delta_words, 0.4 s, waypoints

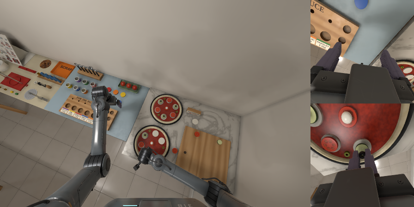R -51 883 -28, 0 100 0, 86 0 -51, 15. L -303 775 293, 0 100 0, 100 0 0, 94. Base. Head 0 68. Camera 1782, 0 93 37, 100 0 0

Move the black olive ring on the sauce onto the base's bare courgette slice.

R right 2 down 20 away 1 tipnear 1 ccw 1 open 6
